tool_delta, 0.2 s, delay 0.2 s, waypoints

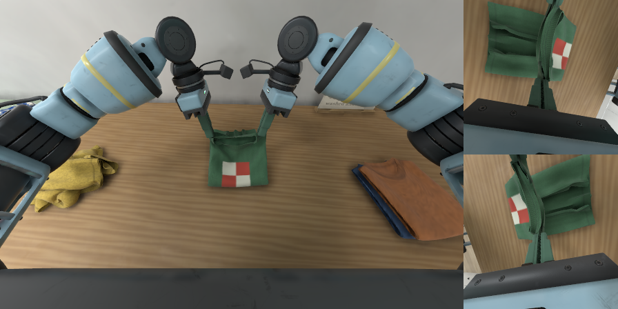R 85 301 321, -22 95 -20, -3 20 98, 3. L -62 299 314, 23 95 -19, -1 -20 -98, 3. Base. Head 0 52. Camera 1225, 0 79 62, 100 0 0

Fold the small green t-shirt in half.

R494565517503499501497 L495435517497499500502 B499500500 E501500
